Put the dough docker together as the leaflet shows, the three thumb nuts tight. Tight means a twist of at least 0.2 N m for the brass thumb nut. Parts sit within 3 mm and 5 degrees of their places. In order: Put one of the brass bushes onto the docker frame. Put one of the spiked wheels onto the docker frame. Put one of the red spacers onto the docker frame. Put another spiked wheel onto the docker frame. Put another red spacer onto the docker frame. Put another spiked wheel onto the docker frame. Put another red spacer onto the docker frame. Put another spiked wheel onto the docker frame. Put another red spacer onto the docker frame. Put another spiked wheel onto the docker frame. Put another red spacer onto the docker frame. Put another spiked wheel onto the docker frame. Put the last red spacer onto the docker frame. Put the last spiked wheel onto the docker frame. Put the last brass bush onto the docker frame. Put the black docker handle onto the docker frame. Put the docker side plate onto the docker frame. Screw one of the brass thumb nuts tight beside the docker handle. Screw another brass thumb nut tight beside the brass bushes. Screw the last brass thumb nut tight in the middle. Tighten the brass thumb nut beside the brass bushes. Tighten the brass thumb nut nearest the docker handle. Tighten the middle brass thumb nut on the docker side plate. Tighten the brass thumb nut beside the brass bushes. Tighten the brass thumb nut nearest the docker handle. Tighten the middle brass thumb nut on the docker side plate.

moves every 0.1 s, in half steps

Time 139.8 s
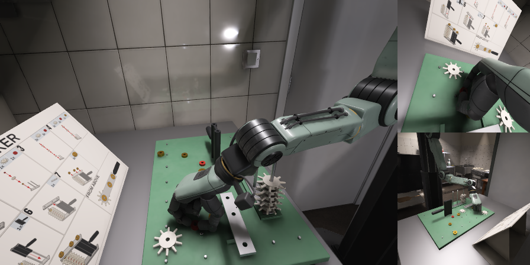C527 R495598326497599490406500533005t522538628i524572630m508552582r487549573e606536358

Rr500501497
Rm500501497
R500498500r500501498
R500484500
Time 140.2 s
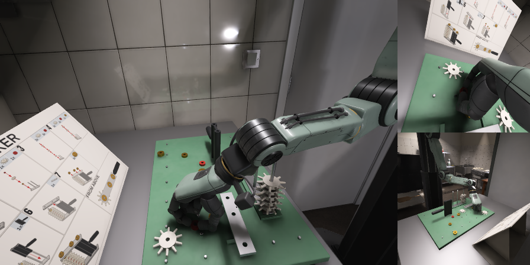C527 R495598326497599490406500533006t522538628i524572630m508553578r487550571e606536358

R504466502500498500500
R520444506500494500500
R538428512500490500500
R552418516500486500500
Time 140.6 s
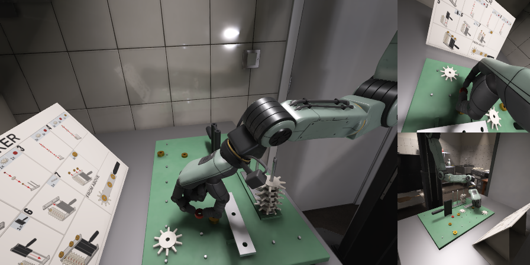C527 R499587327497599490404500530006t522538629i524572630m508553578r487550570e611538360

R558414518500484500500
R560414518500482498500
R562416518500480498500
R564418518500480498500
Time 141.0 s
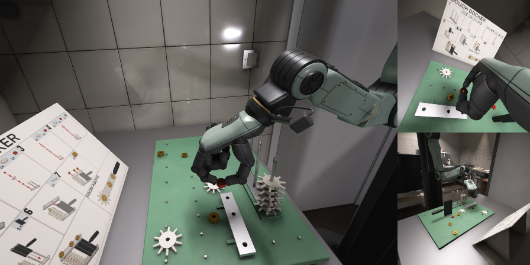C527 R512568331497599489401499517006t522538629i524572630m508553578r487550569e621540365

R568422520500480498500
R572430522500482498500
R574442522500482498500
R572466520500484498500
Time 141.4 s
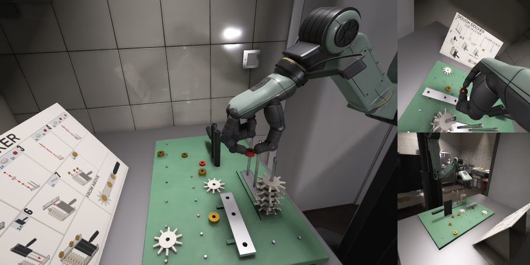C527 R526554335498599489400499504006t522538629i524572630m508553578r487550569e629542368

R564494518500490498500
R542512512502494498500t501504498i501496499
R520518506500496498500
R508516502500496498500
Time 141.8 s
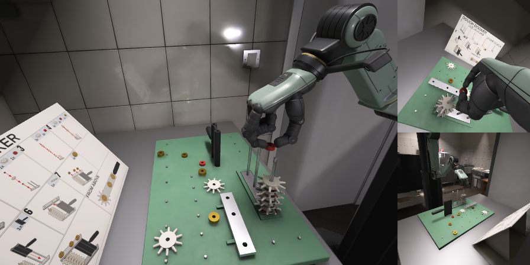C527 R538553338499599490400499497006t523538629i524572630m508553578r487550569e638542371

R502510502
hold
hold
hold
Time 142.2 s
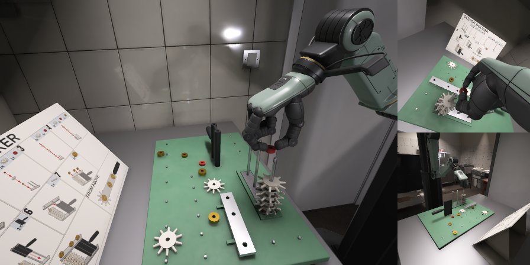C527 R538555339500599490400500496005t523538628i524572631m508553578r487550569e639542372

R504502496498500500500
R506504492496500500500
R510506490496500500500
R510504490496500500500
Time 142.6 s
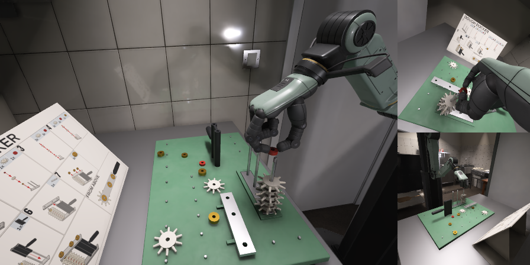C527 R539555338500599488400500496005t523538628i524572631m508553578r487550569e640542372

R508502492496500500500
R506502494496500500500
R502506498
R500510500
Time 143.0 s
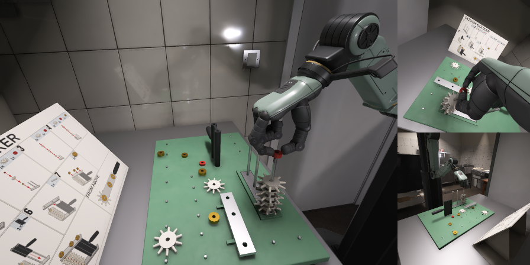C527 R541556336500599485400500496005t523538628i524572631m508553578r487550569e642542373

R500512500
R502510500
R500506500
hold
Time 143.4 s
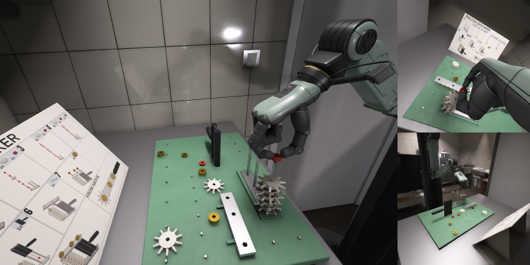C527 R541558336500599485400500496005t523538628i524572631m508553578r487550569e643542373

hold
hold
R500516500
R500530500
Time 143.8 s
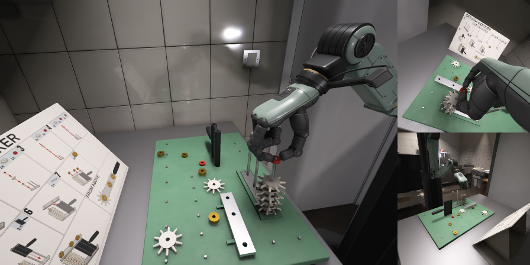C527 R541561336500599485400500496005t523538628i524572631m508553578r487550569e644542373

R502524502
hold
R500500500
hold
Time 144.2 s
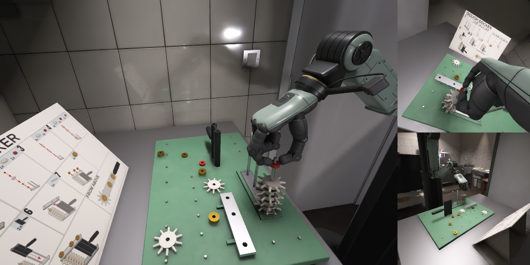C527 R541563336500599485400500496005t523538628i524572631m508553578r487550569e645542374

R500504500
R500528500
R500550500
R500552500
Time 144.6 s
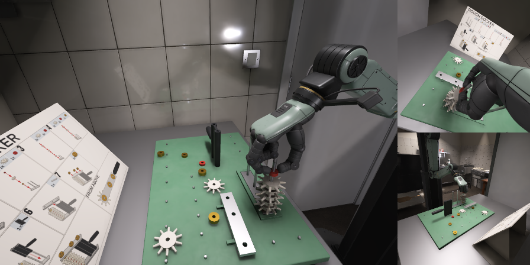C527 R541570336501599485400500496005t523538628i524572631m508553578r487550569e648542374

R500538500
R502520500
hold
R500500500
hold
Rt500503499i500497499
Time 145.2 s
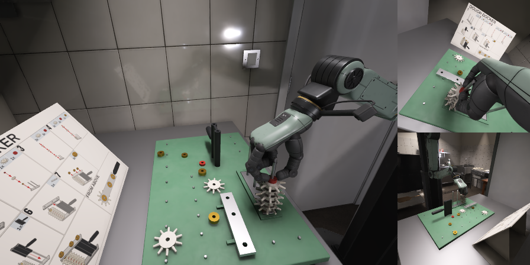C527 R541574336500599485400500496006t523538628i524572631m508553578r487550569e649542375

Rt500501500i500499500
R500498500t500499500i500501500
R500496500
R500492500t500498500i500502500
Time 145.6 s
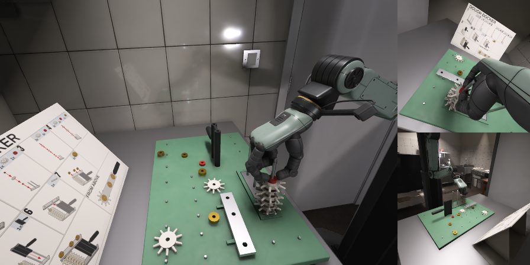C527 R541573336500599485400500496006t523538628i524572631m508553578r487550569e649542375

R500472500t500496500i499505500m500499505r500499504
R500448500t500493501i499508500m500500507r500499506
R500428500t500491501i499510500m500500507r500499507
R496420500t499490501i498510500m500500506r500499506
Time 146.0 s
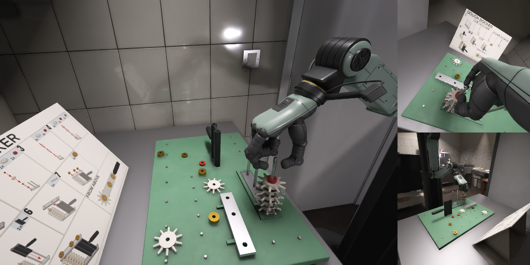C527 R541565336500599485400499496015t523532629i523579631m508553583r487549574e646542374

R480436494t499494500m500500505
R460460486
R432486478t500500499r500500501
R410506471502498500500
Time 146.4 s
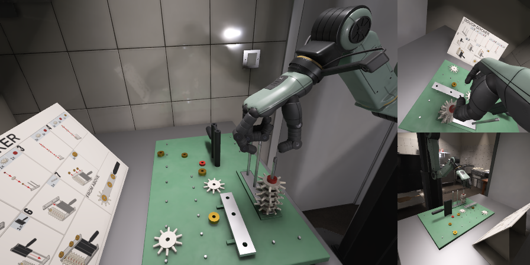C527 R532553333500599485400500496026t522525629i522587631m508553589r487548579e632542370

R402528469502498500500
R406546469502498500500
R410556471
R414562471502498502500
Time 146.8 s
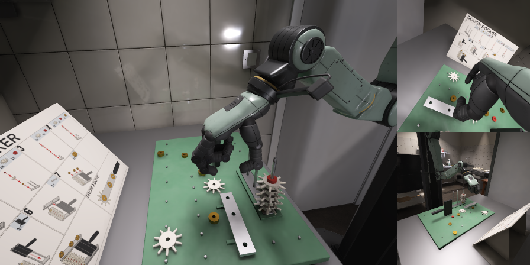C527 R514561327502599487400501494026t522525629i522587631m508553589r487548579e616539365

R416566473
R416570473502498504500
R420568476
R426566476502500502500
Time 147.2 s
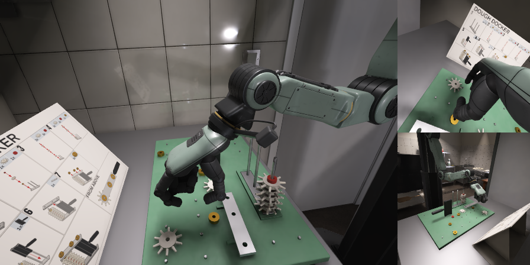C527 R493577321502599489400501493026t522525629i522587631m508553589r487549579e603535360

R436564480502500502500
R444560482
R462552488
R480544494
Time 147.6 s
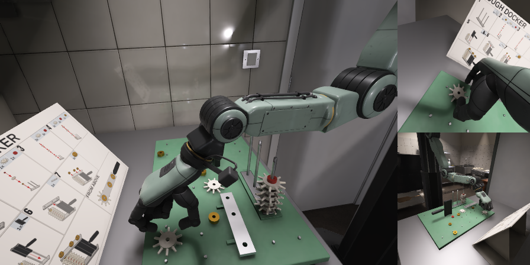C527 R482588317502599490400501492026t522525629i522588631m508553589r487549579e592529356

R494528498
R500510500
R502502500500498502500
hold
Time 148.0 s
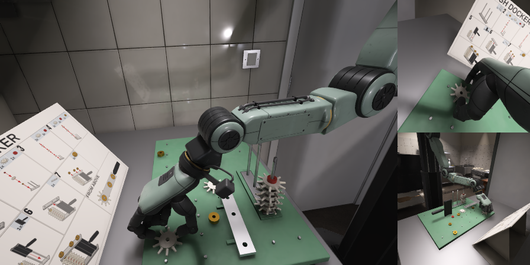C527 R480593316501599490400500492026t522525629i522587631m508553589r487549579e591529356

hold
R500508502t500501500i500498499
R500516502
R500518500t500504500i500496499m500499497r500500497
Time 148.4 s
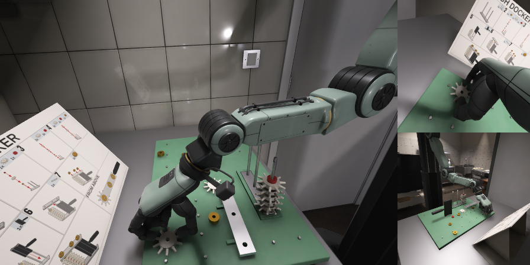C527 R480595317501599490400500492025t522526629i522586630m508553589r487548579e591529356

R500514500t500501500i500500501m500499500r500500501
R500510500i500501500m500500501r500500501
R500506500
hold
